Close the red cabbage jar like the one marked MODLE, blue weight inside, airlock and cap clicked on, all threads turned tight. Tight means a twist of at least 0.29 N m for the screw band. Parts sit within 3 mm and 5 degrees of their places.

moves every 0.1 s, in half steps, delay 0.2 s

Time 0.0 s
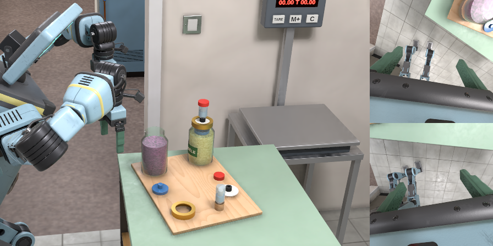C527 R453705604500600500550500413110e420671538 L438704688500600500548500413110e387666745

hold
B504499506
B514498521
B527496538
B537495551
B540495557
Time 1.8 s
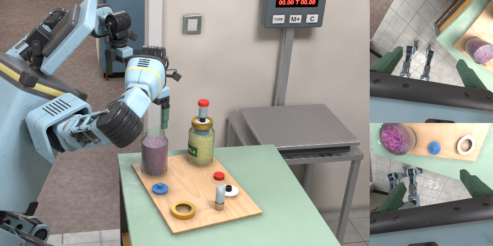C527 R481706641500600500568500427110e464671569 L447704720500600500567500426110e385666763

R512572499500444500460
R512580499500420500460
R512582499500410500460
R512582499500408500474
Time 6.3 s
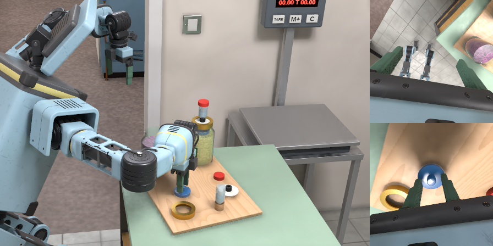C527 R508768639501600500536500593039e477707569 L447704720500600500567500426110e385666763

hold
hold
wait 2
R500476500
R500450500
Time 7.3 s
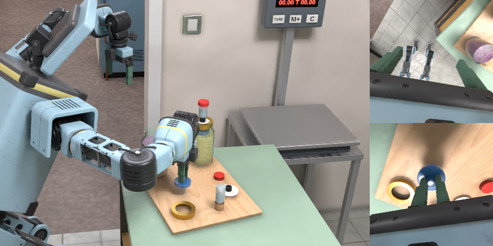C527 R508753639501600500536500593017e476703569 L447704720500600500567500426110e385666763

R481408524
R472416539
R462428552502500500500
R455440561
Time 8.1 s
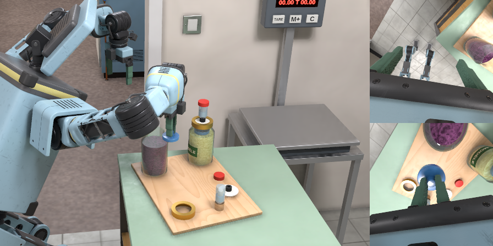C527 R495723657500600500536500593017e474671581 L447704720500600500567500426110e385666763

R453482563
R462500550
R479518530
R495528510
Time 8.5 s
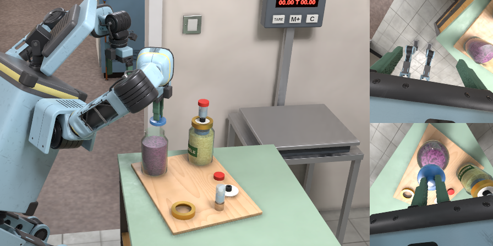C527 R483718672500600500536500593017e473658594 L447704720500600500567500426110e385666763

R502520500
hold
hold
hold
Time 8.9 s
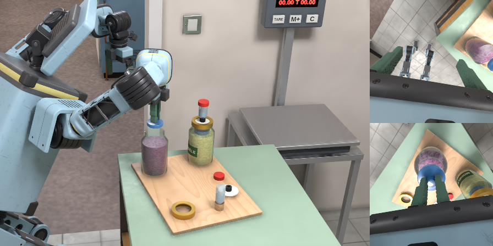C527 R482722674500600500536500593017e474657598 L447704719500600500567500426110e385666763

R500514498
R498530496
R498546498
R500556500
R500556500
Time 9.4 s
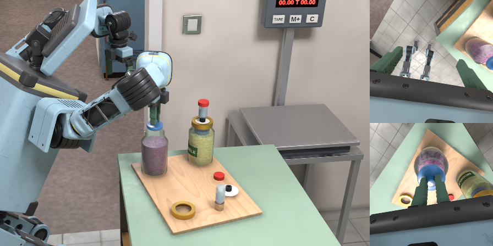C527 R482725674500600500536500593017e474658598 L447704720500600500567500426110e385666763

R500544500
R500528500
R500516498
hold
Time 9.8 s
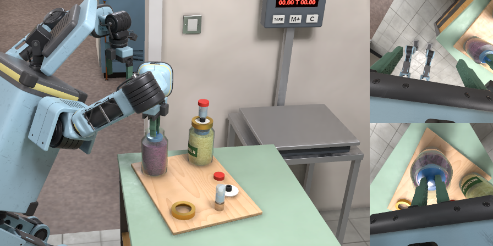C527 R482737674500600500536500593017e477661599 L447704720500600500567500426110e385666763

R500502500
hold
hold
R500500500500500500510
R500494500
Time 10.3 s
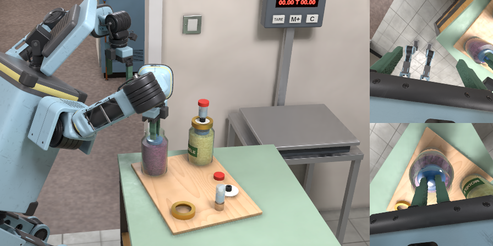C527 R482738674500600500536500593017e478662600 L447704720500600500567500426110e385666763

R500472500
R504452498
R530454485500496500500
R559468472500492500515
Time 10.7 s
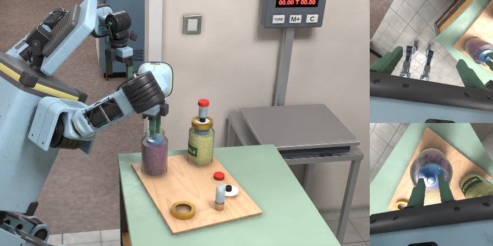C527 R482734674500600500536500593027e477661599 L447704720500600500567500426110e385666763

R581494463500490500500
R591512458500486500500
R595520456500482500500
R595522458498482500500
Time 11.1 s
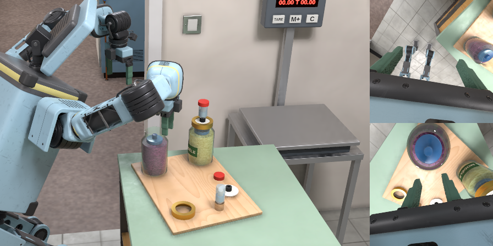C527 R498730666500600501528499596042e478667592 L447704720500600500567500426110e385666763

R593524458498484498500
R593524458500484498500
R593524458500482498500
R593528458498482498500
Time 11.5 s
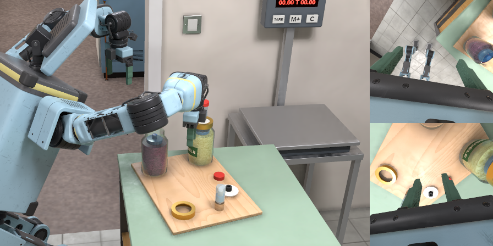C527 R516734658499600501517500599042e481673590 L447704720500600500567500426110e385666763

R591534458498482498500
R587540459500482498500
R578554466500484498500
R565568473498484498500
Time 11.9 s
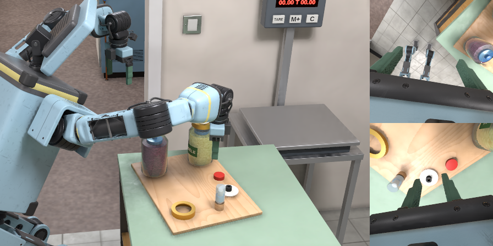C527 R539742648499600501502499600042e486680592 L447704720500600500567500426110e385666763

R540576484498488498500
R515578496500492498500
R504564500
R500546500
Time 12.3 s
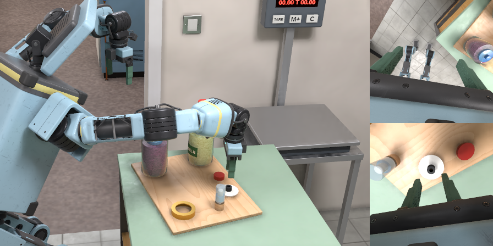C527 R548758644500600500493500600042e490686597 L447704720500600500567500426110e385666763

R500524502
hold
hold
hold
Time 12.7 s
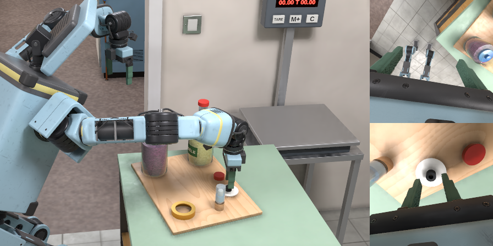C527 R548764644500600500492500600042e490688597 L447704720500600500567500426110e385666763

R498516500
R496530500
R498528498
R500516500500500500460
R500510500500500500460
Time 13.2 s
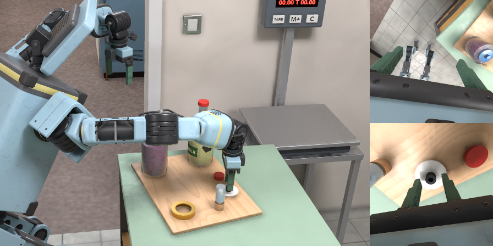C527 R548768644500600500492500600042e491689597 L447704720500600500567500426110e385666763

R500504500500500500468
hold
hold
R500476500
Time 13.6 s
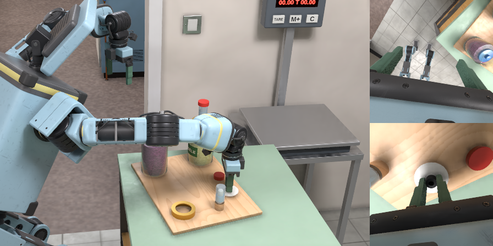C527 R548770644500600500492500600021e491690598 L447704720500600500567500426110e385666763

R500446502
R491420505e489468493
R479410510500498500500e483460488
R455414521
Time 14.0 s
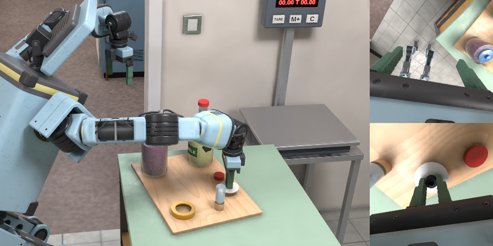C527 R548764644500600500492500600021e490688597 L447704720500600500567500426110e385666763

R436428529500498502500
R426440534500496502500
R419446537
R415450539500498502500
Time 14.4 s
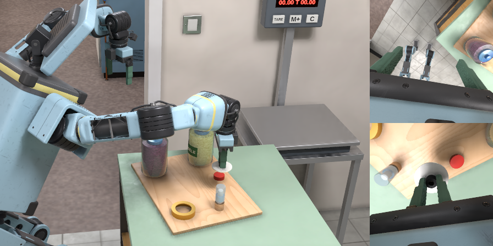C527 R539746648501600501491499600021e486680592 L447704720500600500567500426110e385666763

R413452541500496502500
R413456541
R413458543500498502500
R413458543500496502500
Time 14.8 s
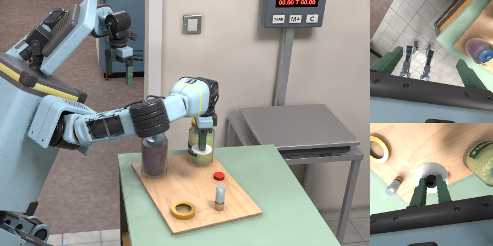C527 R518733657501600500488500599021e481674589 L447704720500600500567500426110e385666763

R411458543
R411460543
R413462541502498500500
R419474537502496500500
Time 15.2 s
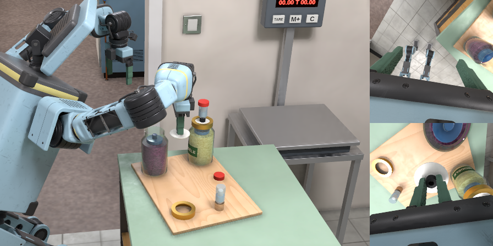C527 R499724666500600500486500599021e478666592 L447704720500600500567500426110e385666763

R432490533
R460512520
R485528508
R498524502500500502500
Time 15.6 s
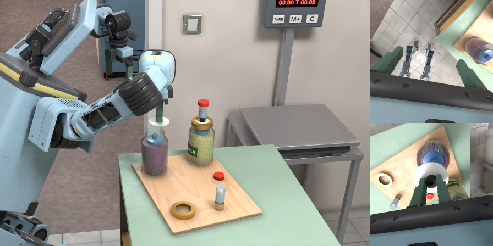C527 R484720673501600500484500599021e475660596 L447704720500600500567500426110e385666763

hold
hold
hold
R500512498
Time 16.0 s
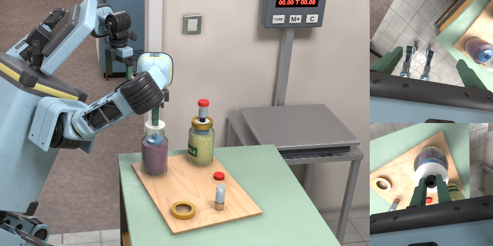C527 R482724674500600500484500599021e476661597 L447704720500600500567500426110e385666763

R500522498
R500526500
R498522500
R500518500
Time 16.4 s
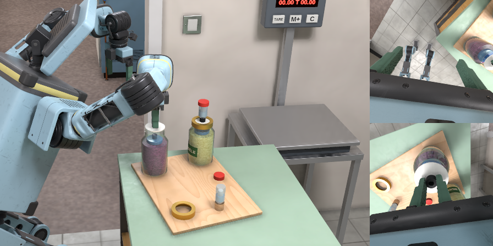C527 R482727674500600500484500599021e477661597 L447704720500600500567500426110e385666763

R500512500
R500506500
hold
hold
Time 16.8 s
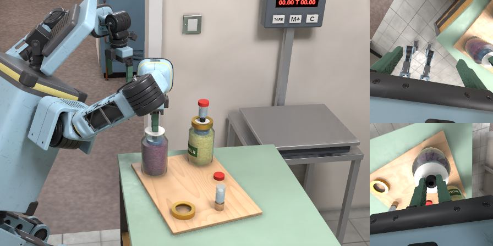C527 R482730674500600500484500599021e478662598 L447704720500600500567500426110e385666763

R500500500500500500514
R500496500
R500474500
R503450494502500500540
R511448471502496500540
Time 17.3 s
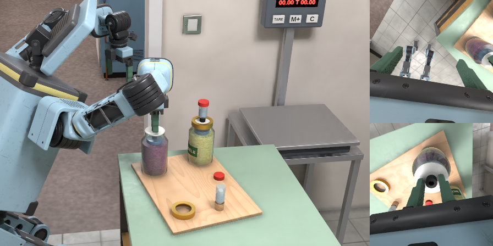C527 R482729674500600499484501599035e477662597 L447704720500600500567500426110e385666763

R522464444500494502540
R535494423498492502536
R540520412500492500500
R540534410500490500500
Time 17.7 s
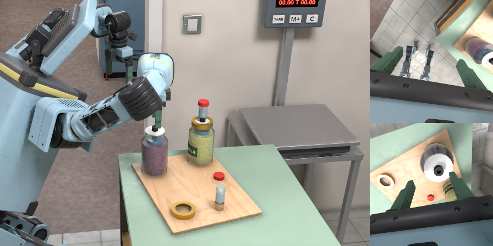C527 R484720667500600500482500598077e476664590 L447704720500600500567500426110e385666763

R538540410498490500500
R538542412498490500500
R535542417498490500500
R527532441498492500500
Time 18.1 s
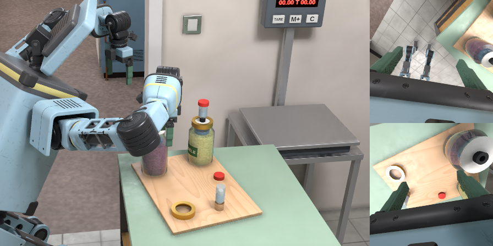C527 R494727645499600501474499597099e476692570 L447704720501600500567500426110e385666763

R516518468
R508512479498498500500
R508512481498498500500
R508512479e494524495
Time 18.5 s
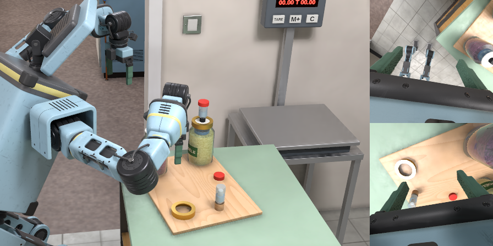C527 R499733635499600501470499595099e476708568 L447704719500600500567500426110e385666763

R508512479500498500500e489512489
R508512479e489508491
R510510479498498500500e489508489
R516522466498494498500e480518482
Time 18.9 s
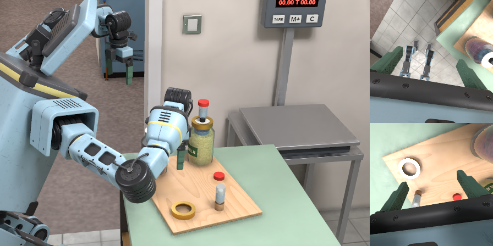C527 R501735630499600501468499595099e474714566 L447704720500600500567500426110e385666763

R524542442500492500500e465536472
R530558431500492500500e457544469
R527572437500490500500e455540471
R519582456500492500500e460534478
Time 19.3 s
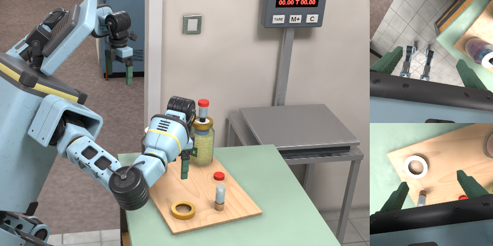C527 R506742620499600501464499593099e467721560 L447704720500600500567500426110e385666763

R508584479e470524485
R501572494498498498500
R500554500
R500534500
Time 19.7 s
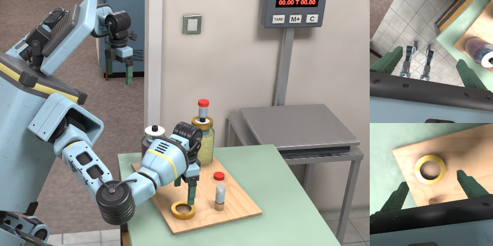C527 R509760612499600500460499592099e460727557 L447704720500600500567500426110e385666763

R500514500
hold
hold
R500518500
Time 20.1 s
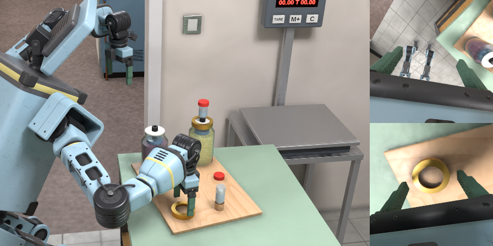C527 R509766612500600500459500591099e459728556 L447704720500600500567500426110e385666763

R502534498
R502530498
R500518500500498500460
R498508500500498500460
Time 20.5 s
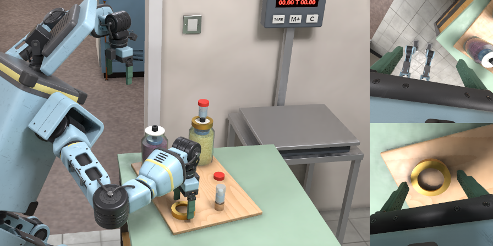C527 R509770612500600500460500591099e458729556 L447704720500600500567500426110e385666763

R500504500500500500460
R500502500500500500460
R500502500500500500490
R500502500500500500490
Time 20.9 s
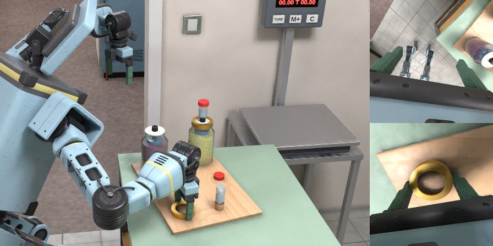C527 R509772612500600500459500591078e458729556 L447704720500600500567500426110e385666763

R500502500500500500490
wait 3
R500472500
R500440502
R499412506
R494394513
R486394537
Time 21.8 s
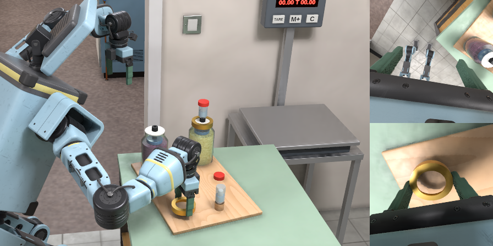C527 R509766612500600500459500591077e459728556 L447704720500600500567500426110e385666763

R475406560
R467420579500490500500
R460434592502476500500
R457444598502458502500
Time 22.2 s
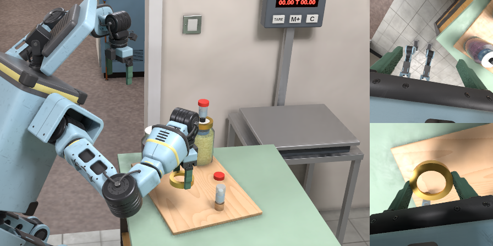C527 R505741622500600500458500591077e470716563 L447704720500600500567500426110e385666763

R457450600502444502500
R457454602502438500500e542418561
R456458604502436500500
R454460606502436500500
